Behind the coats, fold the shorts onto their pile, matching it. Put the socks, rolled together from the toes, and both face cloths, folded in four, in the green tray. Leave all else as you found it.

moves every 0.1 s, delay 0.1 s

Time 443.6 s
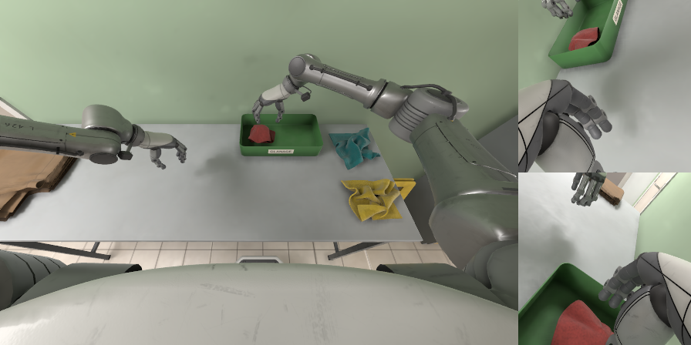C557 R511620393495600501400495502063t512511634i525591636m506591636r489591631e600563330 L420632346490599491424486436050t513482634i525416635m507416635r488416632e359523284 E500557

R516476475499507497500
R516481476499507497500
R515486480499506498500
R512491485499505499500
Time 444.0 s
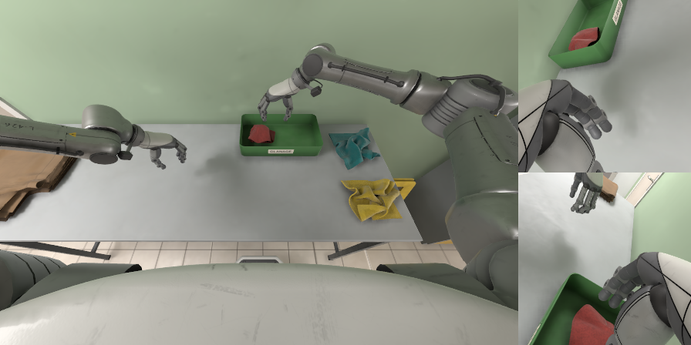C557 R517611384499600501401499512063t512511634i525591636m506591636r489591631e611557325 L420632346490599491424486436050t513482634i525416635m507416635r488416632e359523284 E500557

R508494489499503499500
R504497493
R502498497500501500500
hold
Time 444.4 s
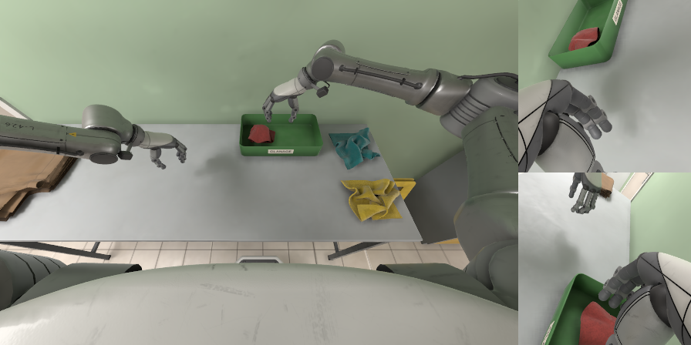C557 R520609380500600500401500516063t512511634i525591636m506591636r489591631e614556323 L420632346490599491424486436050t513482634i525416635m507416635r488416632e359523284 E500557

hold
R507499494t500502500i500499500m500498500r500498500
R514499489t501505500i500496500m500495500r500495500
R522499484500501500500i500496500m500495500r500495500
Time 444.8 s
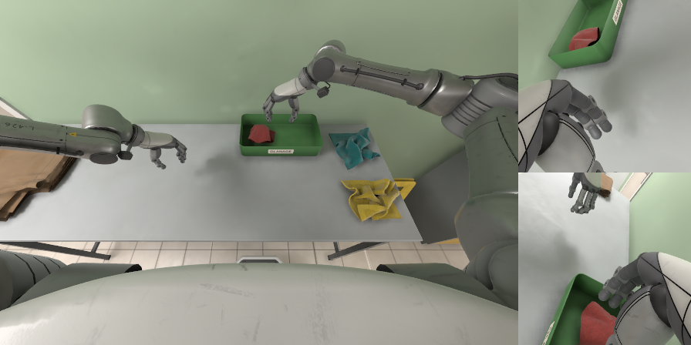C557 R522609379500600500401500517062t512512634i525590636m506589636r489590631e617556321 L420632346490599491424486436050t513482634i525416635m507416635r488416632e359523284 E500557

R528499480500502500500t501504500i500495500m500495500r500495500
R536500474500502500500t500502500i500499500m500499500
R542501470500502500500t500507499i500496499m500498499
R545501469499503500500t500501500i500498500m500499500e536488463
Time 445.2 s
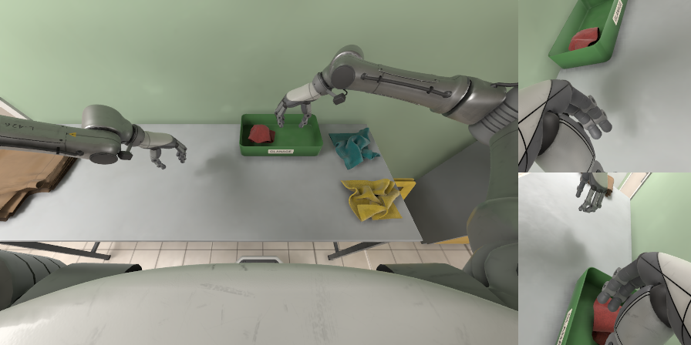C557 R534609370500600501402500519052t513517634i525585636m506585636r489584631e629554310 L420632346490599491424486436050t513482634i525416635m507416635r488416632e359523284 E500557

R546501470499503500500t500502500i500497500m500498500
R547501471499503500500t500498500i500500501m501500500
R547502472499503500500t500499500i500501500m500501500
R547505473499503500500i500501500m500501500
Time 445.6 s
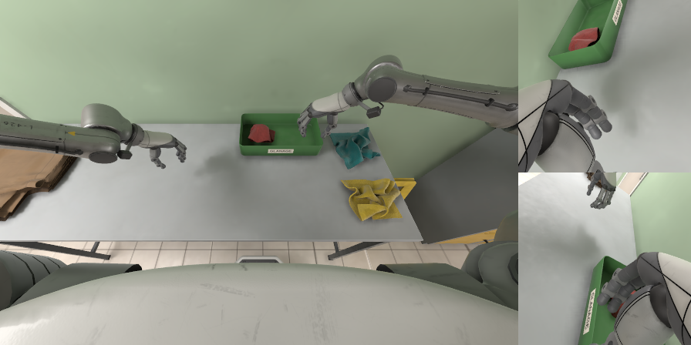C557 R550609360500600501403500523048t513519634i525583636m506583635r489584631e640549298 L420631346490599491424486436050t513482634i525416635m507416635r488416632e359523284 E500557

R547509474499503500500
R547513475500503500500
R545517476500503499500
R544521477499503499500
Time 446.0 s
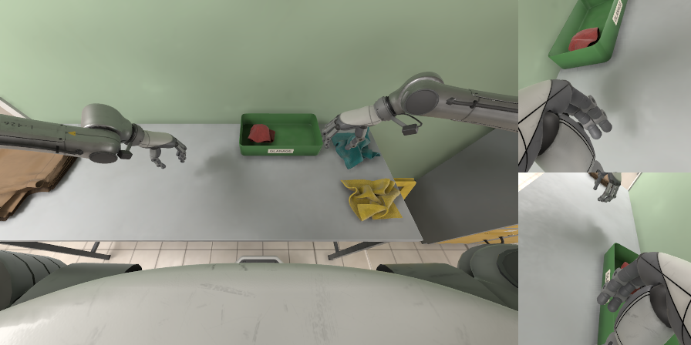C557 R572614349499600501404499528049t513518634i525584636m506584635r489584631e651542275 L420631346490599491424486436050t513482634i525416635m507416635r488416632e359523284 E500557

R542524479499503500500e507488474
R537523482500503500500
R530519485
R522515488499501499500
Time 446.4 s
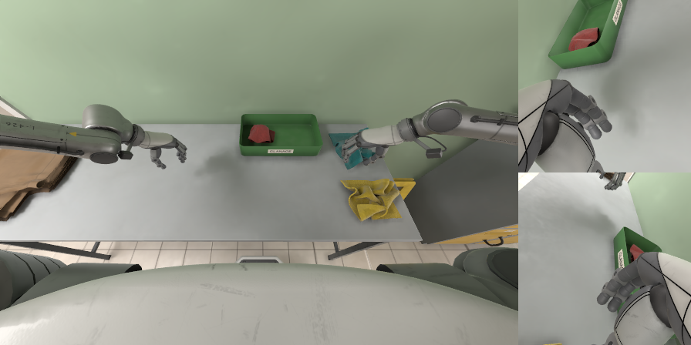C557 R588624341499600501405499532049t513518634i525584636m506584635r489584631e653538265 L420632346490599491424486436050t513482634i525416635m507416635r488416632e359523285 E500557

R516510492
R508505496500501500500
hold
hold
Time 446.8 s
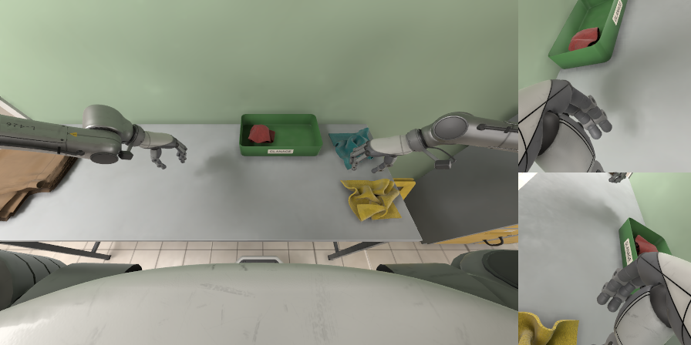C557 R594628338499600500406499533049t513518634i525584636m506584635r489584631e654537263 L420632346490599491424486436050t513482634i525416635m507416635r488416632e359523284 E500557

hold
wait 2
R499500499
hold
hold
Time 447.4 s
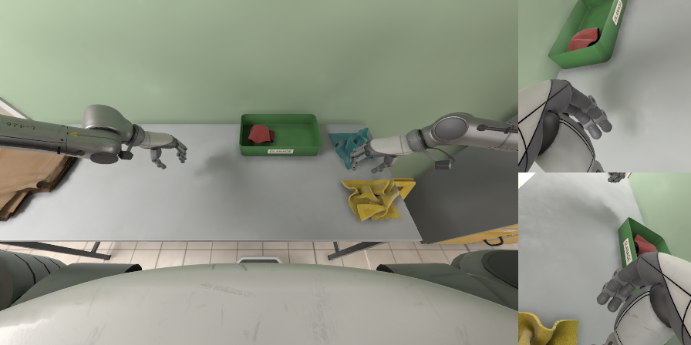C557 R594628338500600500406500533049t513518634i525584636m506584635r489584631e654537263 L420632346490599491424486436050t513482634i525416635m507416635r488416632e359523284 E500557

R499499499
hold
Rt500501500i500498500m500498500r500498500
R500503499500499500500i500499500m500499500r500496500
R500507499500497500500t500505500i500497500m500499500
R500512498500495500500t500501500i500498500m500499500r500499500
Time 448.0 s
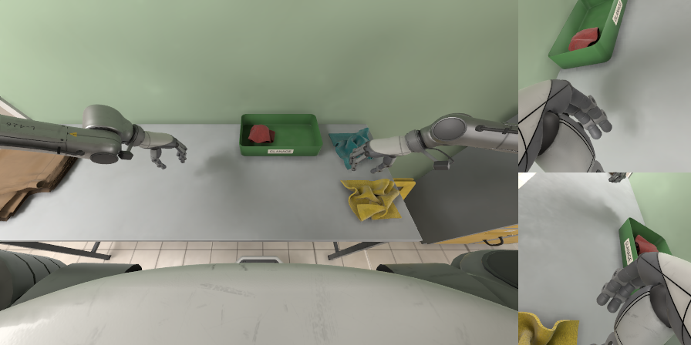C557 R594630338500600500405500531046t514520634i525582636m506583635r489581631e654539264 L420632346490599491424486436050t513482634i525416635m507416635r488416632e359523285 E500557

R499516498500494500500t500501500r500499500
R500521498501493500500t500505499i500496499m500498499
R500525498501492501500t500501500i500499500m500499500
R500526498500493501500t500501500i500498500
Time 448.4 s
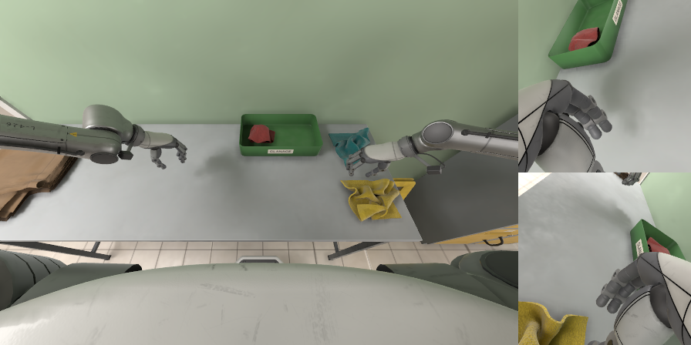C557 R594638338499600500402499522040t514523633i525578635m506581635r489580631e654545267 L420632346490599491424486436050t513482634i525416635m507416635r488416632e359523284 E500557

R499526498500494501500t500498501i500501501m500499501
R500523498501495500500i500501500m500499500
R500519498501496500500
R500513498500497500500
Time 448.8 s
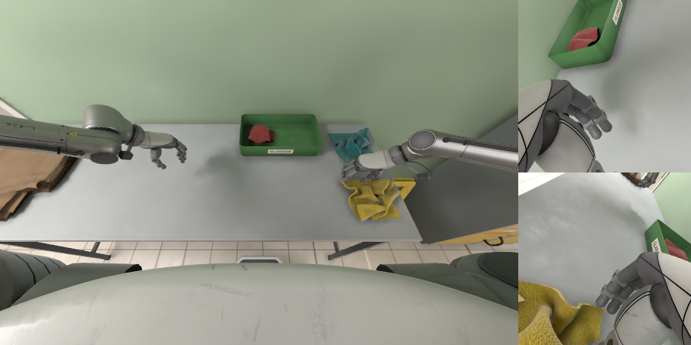C557 R594648337498600501401498514042t514522634i525580635m506580635r489580631e653552270 L420632346490599491424486436050t513482634i525416635m507416635r488416632e359523284 E500557

R500509498
R500505499
hold
hold
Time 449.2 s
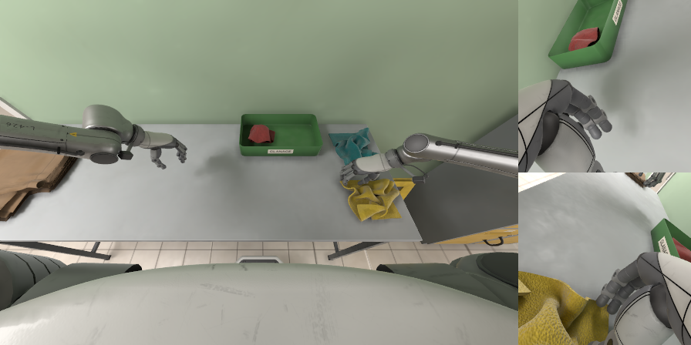C557 R594651337498600500401498513042t514522634i525580635m506580635r489580631e652555271 L420632346490599491424486436050t513482634i525416635m507416635r488416632e359523284 E500557

hold
R499499499
R499501499
R500502499
R500502499
R500501499
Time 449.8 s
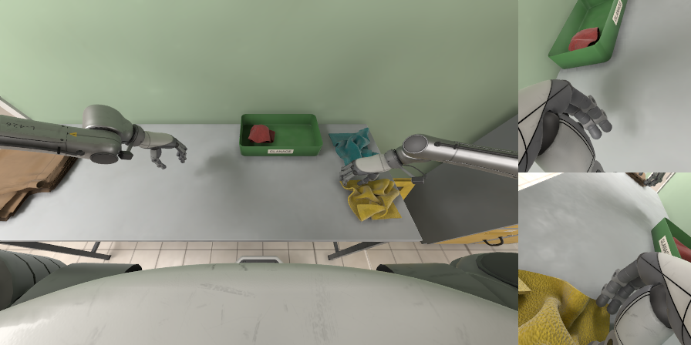C557 R594652337498600500401498513042t514522634i525580635m506580635r489580631e652555271 L420632346490599491424486436050t513482634i525416635m507416635r488416632e359523284 E500557

R499502499
R499502499
R500502499
R500501499
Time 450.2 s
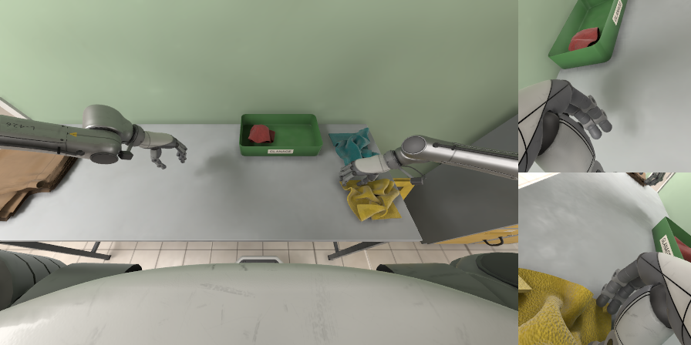C557 R594653337498600500401498513042t514521634i525580635m506580635r489580631e652556271 L420632346490599491424486436050t513482634i525416635m507416635r488416632e359523284 E500557

hold
R499501499
hold
R500501499
R500502499t500501499
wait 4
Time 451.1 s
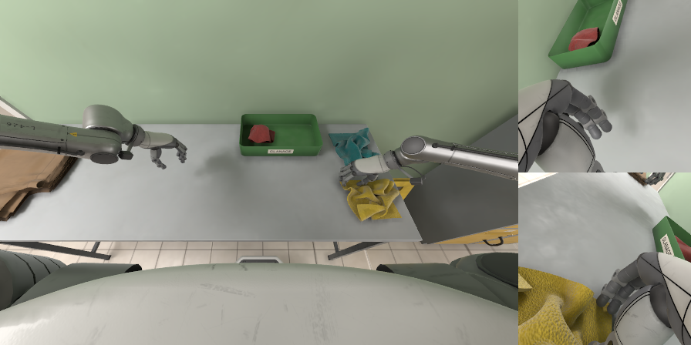C557 R594653337498600500401498513042t514521633i525580635m506580635r489580631e652556271 L420632346490599491424486436050t513482634i525416635m507416635r488416632e359523285 E500557

Rt500502500i500497500m500497500r500496500
Rt501504501i500495500m500496500r500495500
Ri500495500m500496500r500495500
R500502499i500495500m500496500r500495500
Rt501505500i500495500m500496500r500495500
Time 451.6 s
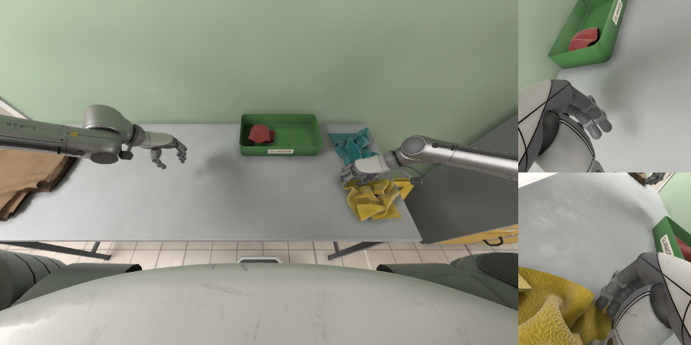C557 R594653338498600500401498513035t514523634i525574635m506575635r489574631e652556271 L420632346490599491424486436050t513482634i525416635m507416635r488416632e359523285 E500557

Rt501506500i500495500m500496500r500495500
R499502499t501506500i500495500m500496501r500495500
Rt501506500i500495500m500496501r500495500
Rt501506500i500495500m500495500r500495500
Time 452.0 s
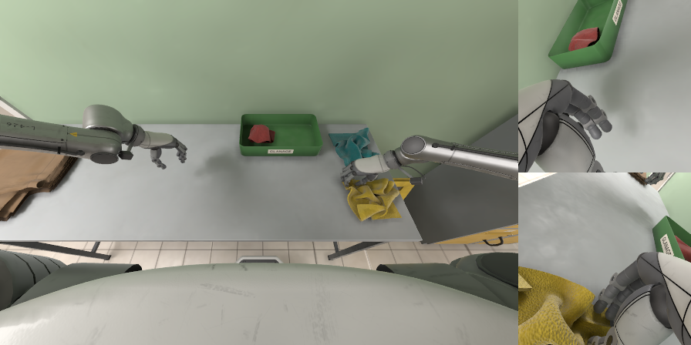C557 R594653338498600500401498513026t515527635i525569636m506570635r489568631e652556271 L420632346490599491424486436050t513482634i525416635m507416635r488416632e359523285 E500557

Rt501506500i500494500m500494500r500495500
Rt501506500i500494500m500495500r500495500
Rt501506500i500494500m500495500r500495500
Rt501507500i500494500m500495500r500494500
